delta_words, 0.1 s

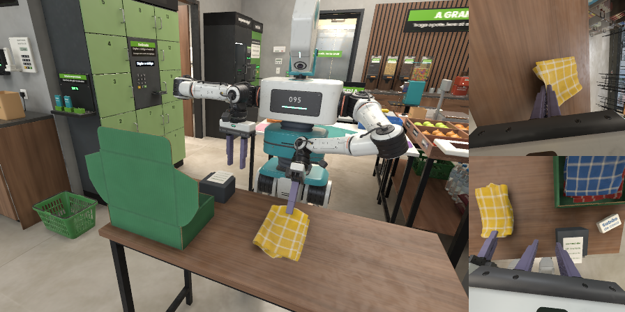R 15 375 882, 0 100 0, -81 0 58, 45. L 213 517 783, -25 78 -58, -31 -63 -71, 3. Base. Camera 558, 1 36 93, 100 -2 0

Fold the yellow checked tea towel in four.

R right 0 L right 3 down 6 away 8 tipnear 1 close 2 B500500500
